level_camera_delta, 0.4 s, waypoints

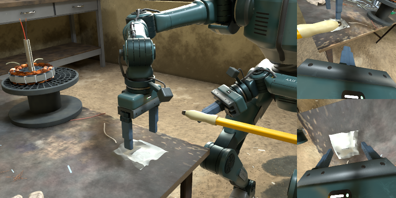R -25 368 658, -1 100 0, -59 0 -81, 89. L 139 386 788, -87 44 -22, -24 1 97, 0. Camera 432, -1 38 92, 100 2 0

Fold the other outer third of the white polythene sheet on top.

R499505503500557501471 L500500500500500500501
